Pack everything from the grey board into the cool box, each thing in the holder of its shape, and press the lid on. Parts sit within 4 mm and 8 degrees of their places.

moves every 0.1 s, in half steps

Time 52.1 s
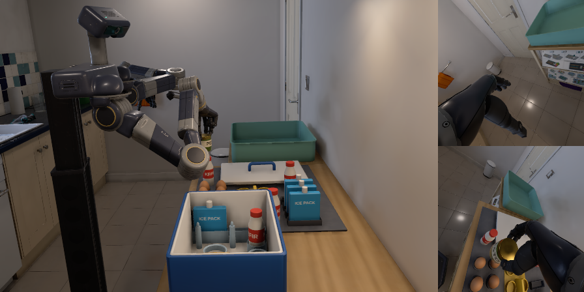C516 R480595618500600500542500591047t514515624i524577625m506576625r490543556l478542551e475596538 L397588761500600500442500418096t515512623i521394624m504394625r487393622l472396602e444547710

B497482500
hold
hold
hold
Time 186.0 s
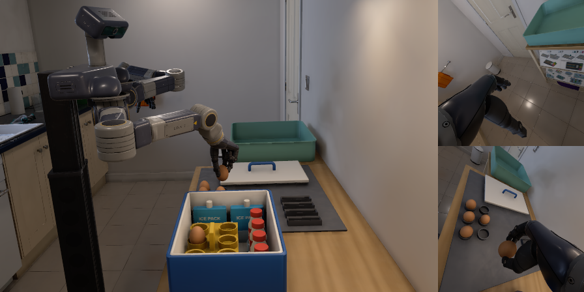C516 R498610555501600500553499585035t515521624i524571626m507571625r490543556l478542551e433561475 L396589757500600500442500418096t515512623i521394624m504394625r487393622l472396602e444548706

R504468391e434504485
R504472391498500501500e447502491
R504472391e458500494
R505476390e465502496
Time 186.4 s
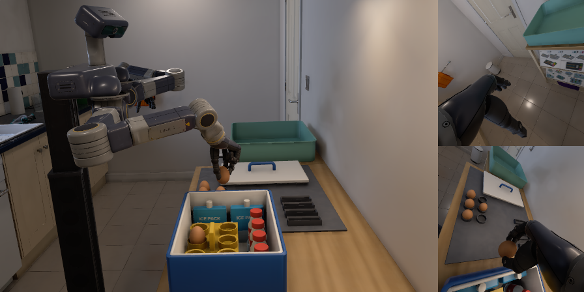C516 R499603531500600500553500585035t515521624i524571626m507571625r490543556l478542551e419562473 L396589757500600500442500418096t515512623i521394624m504394625r487393622l472396602e444548706

R505480390e472502498
R504486388e477500498
R502492387e489498499
R504500388e497500500
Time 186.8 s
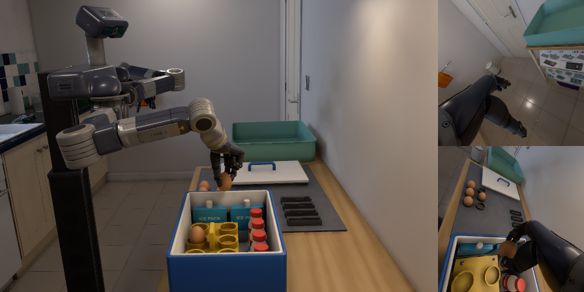C516 R500600510500600500553499585035t515521624i524571626m507571625r490543556l478542551e414562472 L397589757500600500442500418096t515512623i521394624m504394625r487393622l472396602e445548706

R504510391e506502500
R503530397e510516502
R503550405e515520503
R502572426e517528504
